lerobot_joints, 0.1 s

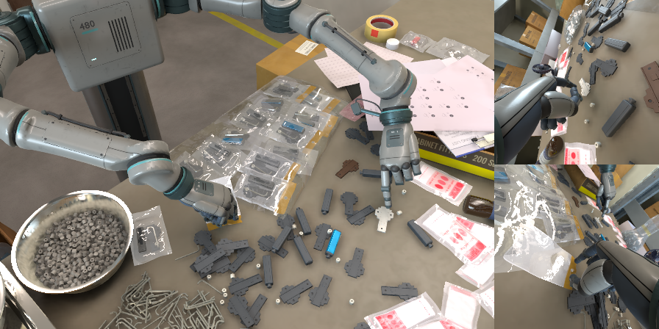R joints 100 22 68 77 -56 -46 -10, 615 36 800, 6 -5 -100, 41 91 -2, 3, tips 16 43 120, 21 88 123, 7 35 77, -8 28 64, -17 31 55. L joints 88 46 82 40 -39 -52 -62, 745 416 815, 33 19 -92, -67 73 -9, 0, tips 33 -78 94, 29 -110 115, 5 -29 74, -8 -26 68, -19 -29 65. Torso joints 685. Camera 1129 -127 1562, -60 29 -74, 48 88 -5
{"right_j1.pos": 100.1, "right_j2.pos": 22.3, "right_j3.pos": 68.1, "right_j4.pos": 76.7, "right_j5.pos": -55.8, "right_j6.pos": -45.7, "right_j7.pos": -9.7, "right_grip.pos": 3, "right_thumb_x.pos": 15.7, "right_thumb_y.pos": 43.5, "right_thumb_z.pos": 119.7, "right_index_x.pos": 21.2, "right_index_y.pos": 87.6, "right_index_z.pos": 122.6, "right_middle_x.pos": 6.9, "right_middle_y.pos": 35.4, "right_middle_z.pos": 77.1, "right_ring_x.pos": -8.0, "right_ring_y.pos": 28.3, "right_ring_z.pos": 63.8, "right_little_x.pos": -16.9, "right_little_y.pos": 31.2, "right_little_z.pos": 55.2, "left_j1.pos": 87.9, "left_j2.pos": 46.3, "left_j3.pos": 82.5, "left_j4.pos": 39.7, "left_j5.pos": -38.9, "left_j6.pos": -52.0, "left_j7.pos": -61.9, "left_grip.pos": 0, "left_thumb_x.pos": 33.0, "left_thumb_y.pos": -77.9, "left_thumb_z.pos": 94.2, "left_index_x.pos": 29.2, "left_index_y.pos": -110.1, "left_index_z.pos": 115.5, "left_middle_x.pos": 5.2, "left_middle_y.pos": -28.9, "left_middle_z.pos": 74.0, "left_ring_x.pos": -8.4, "left_ring_y.pos": -25.7, "left_ring_z.pos": 68.5, "left_little_x.pos": -19.5, "left_little_y.pos": -29.0, "left_little_z.pos": 64.7, "t1.pos": 684.9}

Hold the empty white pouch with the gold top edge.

{"right_j1.pos": 100.7, "right_j2.pos": 23.7, "right_j3.pos": 67.8, "right_j4.pos": 78.1, "right_j5.pos": -55.6, "right_j6.pos": -45.8, "right_j7.pos": -9.8, "right_grip.pos": 5, "right_thumb_x.pos": 15.0, "right_thumb_y.pos": 40.8, "right_thumb_z.pos": 121.4, "right_index_x.pos": 21.2, "right_index_y.pos": 86.9, "right_index_z.pos": 123.1, "right_middle_x.pos": 7.0, "right_middle_y.pos": 35.3, "right_middle_z.pos": 77.6, "right_ring_x.pos": -8.2, "right_ring_y.pos": 28.4, "right_ring_z.pos": 62.4, "right_little_x.pos": -16.4, "right_little_y.pos": 31.3, "right_little_z.pos": 56.0, "left_j1.pos": 87.8, "left_j2.pos": 46.1, "left_j3.pos": 82.6, "left_j4.pos": 39.3, "left_j5.pos": -38.7, "left_j6.pos": -52.1, "left_j7.pos": -62.1, "left_grip.pos": 1, "left_thumb_x.pos": 33.1, "left_thumb_y.pos": -77.7, "left_thumb_z.pos": 94.9, "left_index_x.pos": 29.1, "left_index_y.pos": -110.2, "left_index_z.pos": 115.4, "left_middle_x.pos": 6.0, "left_middle_y.pos": -28.9, "left_middle_z.pos": 73.6, "left_ring_x.pos": -8.3, "left_ring_y.pos": -26.2, "left_ring_z.pos": 69.2, "left_little_x.pos": -18.6, "left_little_y.pos": -29.2, "left_little_z.pos": 65.2, "t1.pos": 685.0}
